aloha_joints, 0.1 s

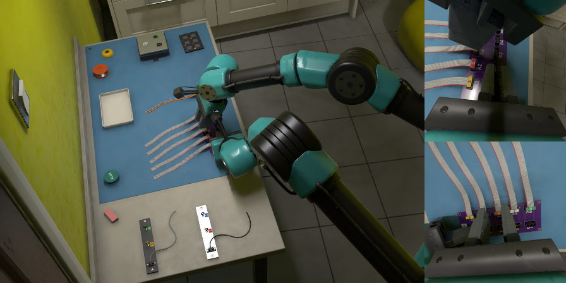R joints -17 71 50 -6 49 141, 844 11 63, 20 31 -93, 84 -54 0, 22. L joints -14 60 97 -11 -28 164, 777 4 27, 73 -47 -50, -54 -84 0, 8. Camera 83 719 1247, 45 -44 -78, -76 -64 -8
[-0.239, 1.048, 1.689, -0.195, -0.491, 2.858, 0.09, -0.291, 1.231, 0.865, -0.107, 0.859, 2.460, 0.23]

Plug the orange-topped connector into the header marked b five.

[-0.235, 1.055, 1.688, -0.206, -0.487, 2.863, 0.00, -0.288, 1.259, 0.829, -0.106, 0.866, 2.456, 0.23]
